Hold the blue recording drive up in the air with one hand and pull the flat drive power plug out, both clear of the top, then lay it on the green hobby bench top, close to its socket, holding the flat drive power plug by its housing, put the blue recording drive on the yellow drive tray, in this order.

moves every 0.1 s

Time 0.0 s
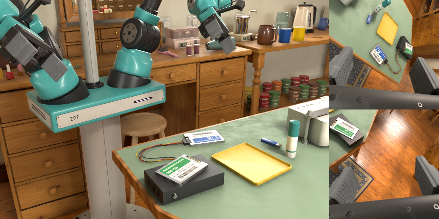C522 R440539407568549445475446420094 L545546498528557423446443438094

L500500500500500500488
R502501501502501499500 L500501499501500501500
R504502502504502498500 L499503497501500502500
R510505505508504496500 L498507494503500505500
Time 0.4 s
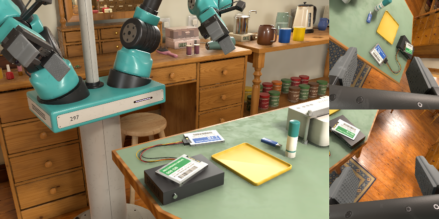C522 R441539408568550446472450418094 L545547497526559424448442437082

R516508508514508494500 L496512490505500508500
R521511510519511493500 L495517486508499511500
R524512512521512492500 L494521482510498513500
R521510511518510493500 L494519483510497511500
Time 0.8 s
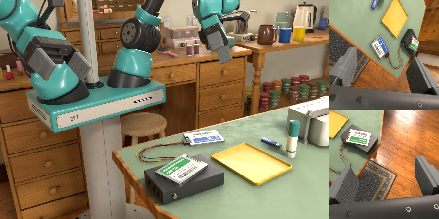C522 R450544412566556450454477414094 L543555491517572433458443429082

R513507507512507496500 L496513489507497507500
R508504505507505497500 L497509493505498504500
R507504504506504498500 L498508494504499503500
R507504504506504498500 L498507494504499503500
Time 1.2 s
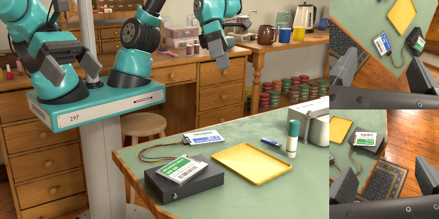C522 R454546414564559451446490416094 L542559488514578439464447424082

R508504504506504498500 L495507493504499504500
R507504503506504498500 L494507492504499504500
R510505505509505497500 L498511491506497503500
R518509509515510495500 L498519486512493504500
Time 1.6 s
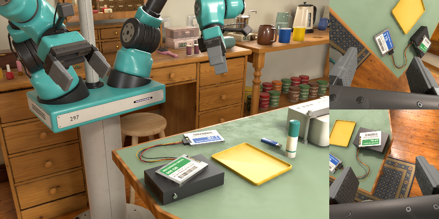C522 R459548416563562454439503421094 L540563484511584447470452418082

R524512512520515494500 L496525480516490505500
R526514513522517495500 L494527477517489504500
R527514514522517495500 L494527477517488502500
R527514514521517495500 L494526478516487499500
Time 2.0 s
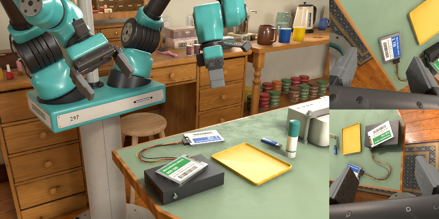C522 R470554422558571460423531444094 L537575474515595472487473404082

R527514515520518496500 L495525479515486496500
R528515515520519496500 L495524478514486494500
R528514515519520497500 L496522479512486492500
R527514514518521498500 L496521481510486491500
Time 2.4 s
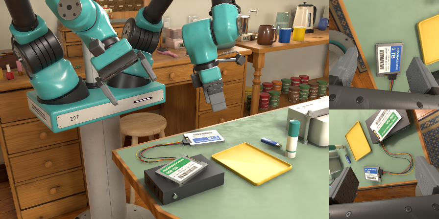C522 R482560428551579466414547481094 L535585465528596495507493400082

R526513514517521498500 L497519483508487490500
R524512513516519498500 L497515486507490491500
R519510510513516499500 L498511489505492493500
R513507507508511499500 L499507493502495495500
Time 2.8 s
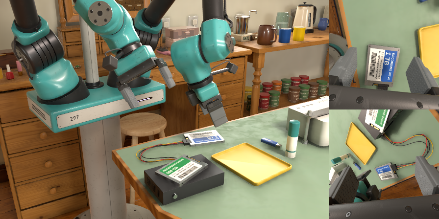C522 R492565432545584470415550514094 L534591460539592508521500402082

R508504504504506499500 L499504496501497497500
R503501502502502500500
hold
R500500500500500500500
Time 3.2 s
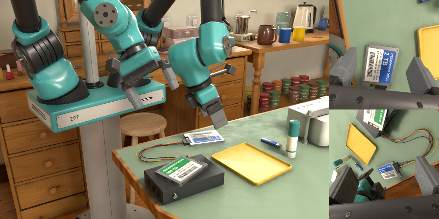C522 R493565433544585471415550518094 L534592459540591509523500403082

hold
hold
L502504501
L504509501
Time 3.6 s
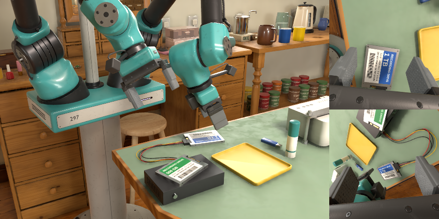C522 R493565433544585471416550518094 L535593459540591509523500403082

L507515502501501499500
L509519502
L509519502501500500500
L508516502
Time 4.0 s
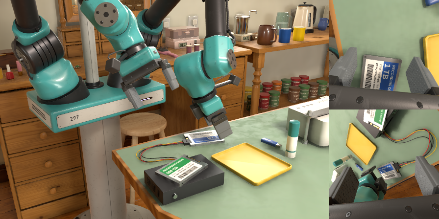C522 R493565433544585471416550518094 L538600460541591510522501402082

L506512502
L504509501
hold
hold
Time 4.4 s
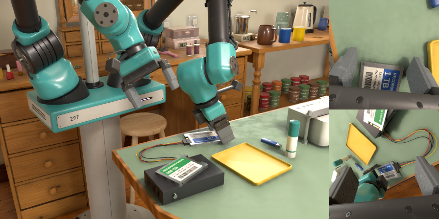C522 R493565433544585471416550518094 L540604461541591510522501402082

hold
L500500500500500500475
hold
hold
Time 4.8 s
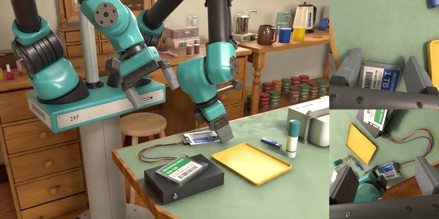C522 R493565433544585471416550518094 L540603461541591510522501402070

hold
hold
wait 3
R503501502502503500476 L500494500
R508502506504507500500 L500487500
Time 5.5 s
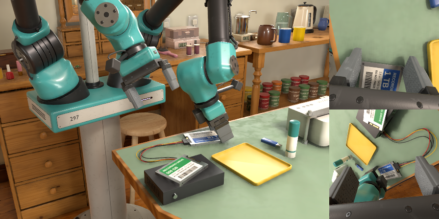C522 R494566433544585471416550521090 L540603461541591510522501402069

R514504511506511499500 L502481501494497501500
R518505514508515499500 L504479502488494502500
R520505515508516499500 L506483504485492503500
R520506515508517499500 L506487503485491504500
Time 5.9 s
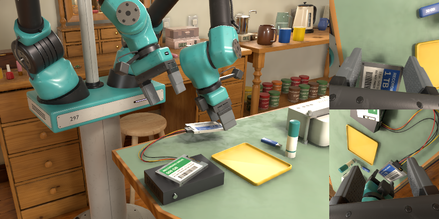C522 R501568438539587472423548542070 L541595461538592500530488405069

R521506515508517499500 L506490503484491504500
R520506515508517499500 L505491503484491504500
R520506516508517499500 L506490503484492505500
R520506515507516499500 L505491503485492506500
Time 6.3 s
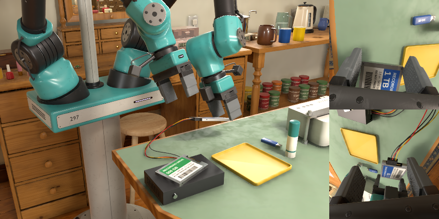C522 R510570445534590473439543566070 L544590462533593482543468416069

R515504511505513500500 L504493503489494505500
R510502508504509500500 L503495502492496503500
R505501504 L501497501496498502500
R502501501500501500500 L500499500499499501500
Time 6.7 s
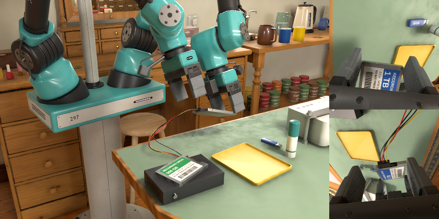C522 R515571448530592474449539577070 L545588463530592473551461423069

hold
hold
hold
R502504498500500500466 L500500500
R504509495
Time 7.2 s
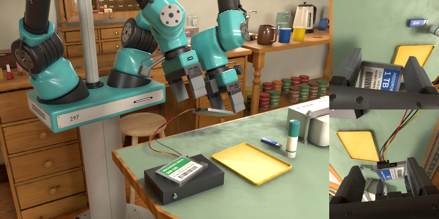C522 R516572448530592473449539577070 L545588463530592473551461423069

R505514493499500501500
R506516493
R506514495
R505510497499500500500
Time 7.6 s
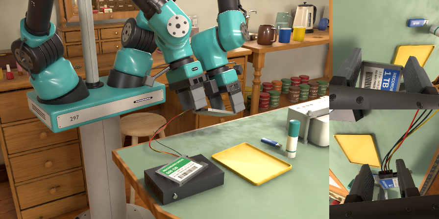C522 R518578445529592473449539576036 L545588463530592473551461423069

R502506499
hold
R500500500
R501500500500500500477
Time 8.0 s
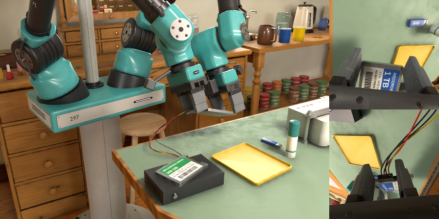C522 R519580445529591472449540576036 L545588463530592473551461423069

R500500500
hold
hold
hold
hold
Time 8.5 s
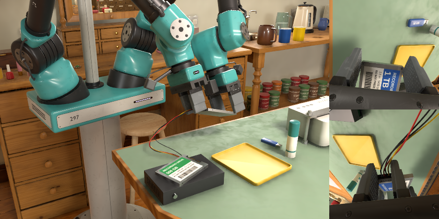C522 R519580445529591472448540576023 L545588463530592473551461423069

R497498498
R494497497
R491497495
R489496494
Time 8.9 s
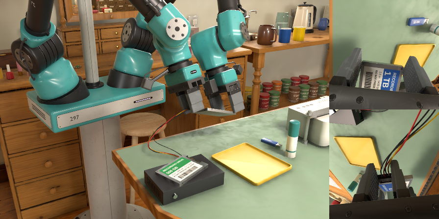C522 R516579444529591472449540576023 L545588463530592473551461423069

R489495494
R492497496
R495498497
hold
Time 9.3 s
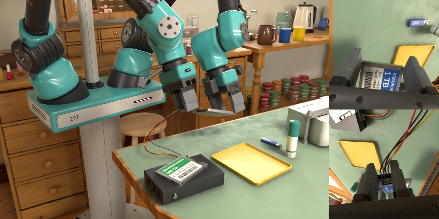C522 R513578442529591472449540576023 L545588463530592473551461423069

hold
hold
R500505500503502501500 L503500499501500500500
R501510500506504502500 L506500497502500500500
R501517499509508503500 L510500493504500499500
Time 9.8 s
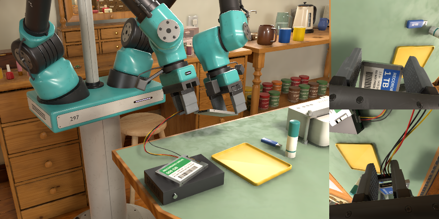C522 R513580442527593475450536579023 L546588463530592475551462423069

R501522499512510505500 L515500490506499499500
R501526499513512506500 L521501487509499499500
R502525499513512506500 L523500485510499499500
R502526499512512506500 L521500486509499499500
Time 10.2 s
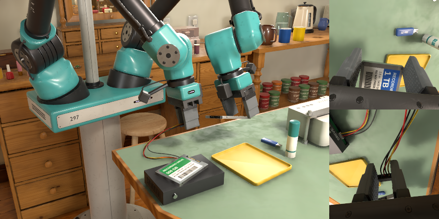C522 R514590442516598489463516591023 L554589457532594487551471419069

R501527498512512507500 L518499489508500499500
R500525500509509505500 L513500493505500499500
R500523499506506504500 L508500495503500499500
R500517500 L503500498
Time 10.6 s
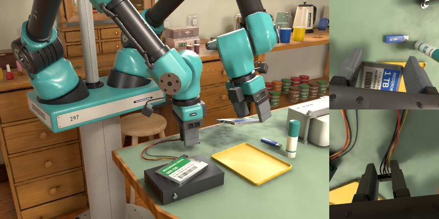C522 R514601442508600501476501597023 L560589454533594495551478417069

R500513500501501501515
R500507500 L500499500
hold
hold
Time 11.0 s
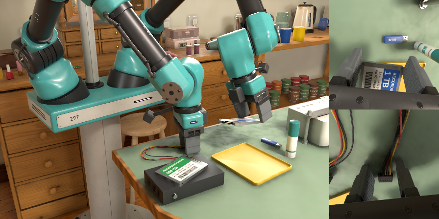C522 R514604441507600502476500597038 L561588454533594495551478417069

hold
hold
R500494500500500500508 L500501495502500500500
R498487500499499499500 L500503488504499500500
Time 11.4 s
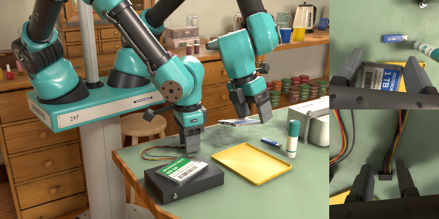C522 R514603441507600502476500597042 L560589452533594498551480417069

R491478496496496497500 L502505477508499499500
R482472492493493496500 L503507468511499498500
R474472489491491495500 L502510463513499498500
R470476488489489494500 L502511463513499499500
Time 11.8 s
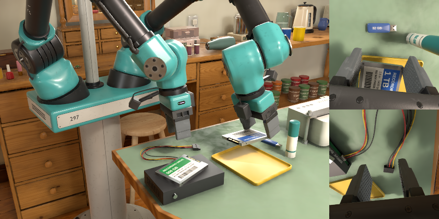C522 R507593439513599494468510594046 L561592440535593512552491415069

R468478487487488494500 L502513468510500499500
R468478487487488494500 L501515476507500499500
R470479487487489495500 L500515487504500499500
R471481488488490496500 L500515495
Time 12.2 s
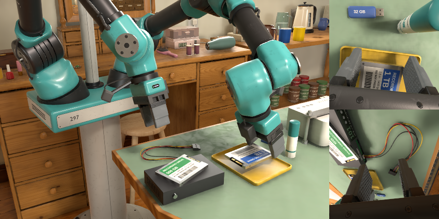C522 R491582433525594476452534581046 L561599430536590523553501415069

R478486491491493497500 L501513500500500499500
R486491494494496498500 L500511500500500500510
R494496498497498500500 L500506500500500500500
R498498499
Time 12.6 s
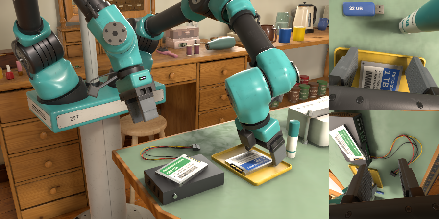C522 R486579431529591470448541575046 L562602430537590523553501415079

hold
hold
hold
L500495500
L500489500
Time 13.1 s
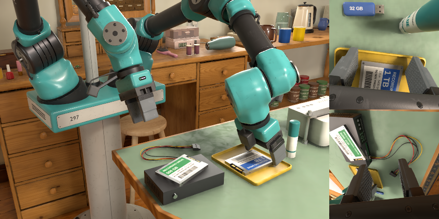C522 R486579431528591470448540576046 L562602430537590523553501415079

L500480501499500500500
L499472503497501499500
L497468507492502498500
L495468510487503497500
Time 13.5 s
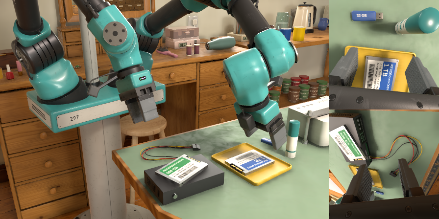C522 R486579431528591470448540576046 L561591431538591517551495414079

L495471512486503496500
L495474512487503496500
L496482509490502498500
L498488506493501499500
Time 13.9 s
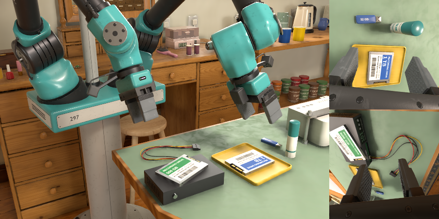C522 R486579431528591470448540576046 L559580436543590498547476415079

L499495502
hold
L500500500500500500500
hold
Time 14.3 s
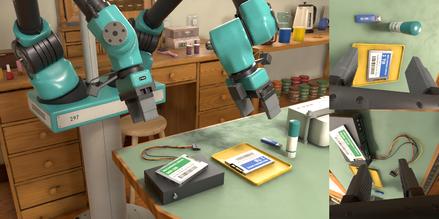C522 R486579431528591470448540576046 L559579436543590495547473416079

hold
hold
hold
hold
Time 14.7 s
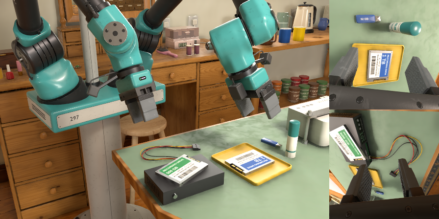C522 R486579431528591470448540576046 L559579436543590495547473416079

hold
hold
hold
hold
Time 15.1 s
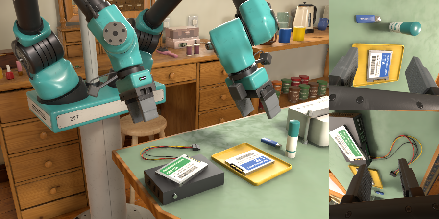C522 R486579431528591470448540576046 L559579436543590495547473416079

done
